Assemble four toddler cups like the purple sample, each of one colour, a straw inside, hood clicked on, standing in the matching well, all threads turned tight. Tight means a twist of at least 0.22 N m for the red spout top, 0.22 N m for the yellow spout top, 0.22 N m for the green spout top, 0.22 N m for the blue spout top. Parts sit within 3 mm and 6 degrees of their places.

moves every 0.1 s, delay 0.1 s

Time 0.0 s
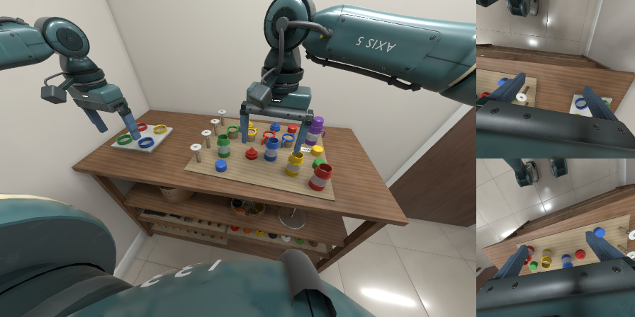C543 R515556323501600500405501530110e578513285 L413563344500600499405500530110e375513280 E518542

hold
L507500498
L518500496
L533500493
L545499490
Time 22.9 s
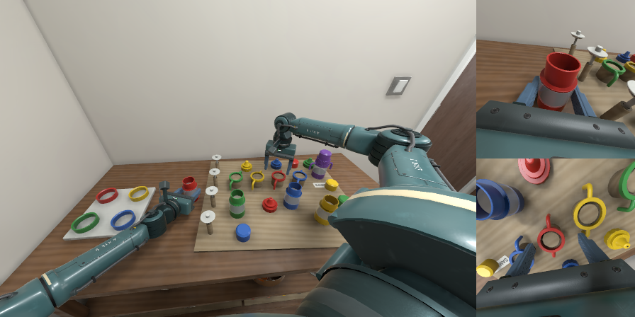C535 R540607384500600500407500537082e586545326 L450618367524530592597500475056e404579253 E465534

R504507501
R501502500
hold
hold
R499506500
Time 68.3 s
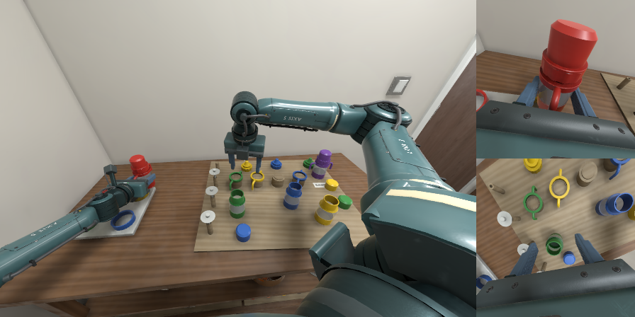C535 R505580353504598520598500483072e574533333 L401604372497531595600500503056e392565249 E465534

R550508489496482500500 L445497488500491500500
R551508489495481500500 L444497489500490500500
R552508489495481499500 L446499491500491500500
R552509489495482499500 L451503493500492500500
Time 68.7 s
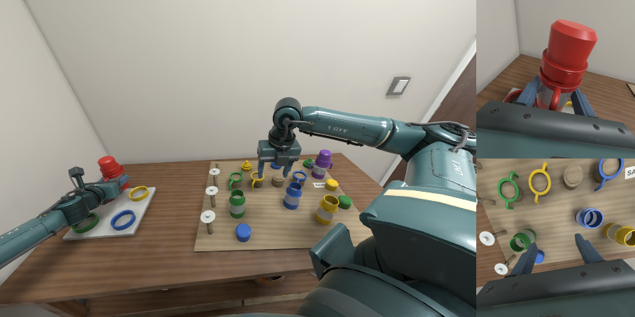C535 R527584348498599513599500511072e596539318 L377602367484531594599500517056e387563244 E465534

R552510489495482498500 L464508495501494500500
R551510488496481498500 L480510498500496500500
R551510489496481498500 L492507499500498500500
R552511489496482497500e516510459 L498501500
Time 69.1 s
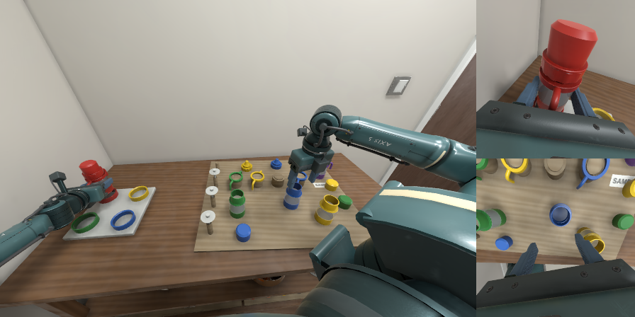C535 R550588343497600506593500537072e610543298 L363606365476531592597500525056e388565244 E465534

R550513489496483497500 L500500500
R545515490496484498500
R533514493497488498500
R519512496499492498500
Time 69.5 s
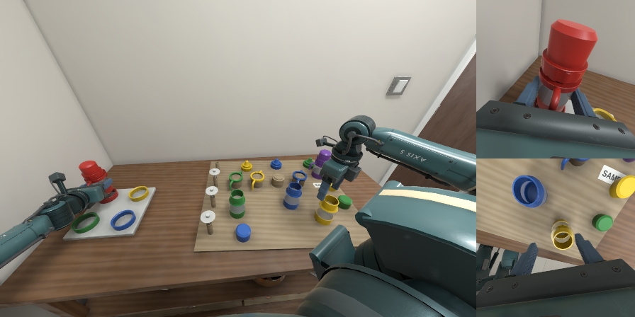C535 R570594339499600500581500559072e616547281 L363606365476530592597500525056e388566244 E465534

R509508499
hold
hold
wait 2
R499500500500500500492
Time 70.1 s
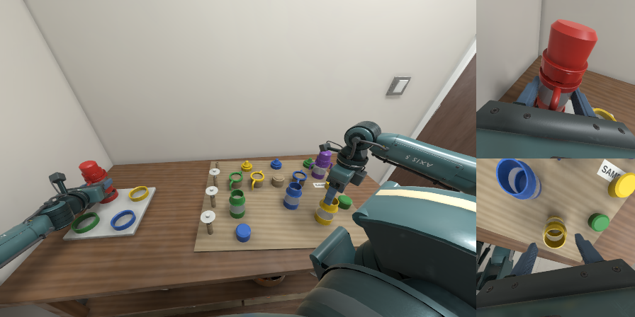C535 R573597338501600500578500562072e616546278 L363606365476530592597500525056e388566244 E465534

R499501500 L500501500
R498503499 L501503500
R499505499 L501504500
R500505500 L500504500
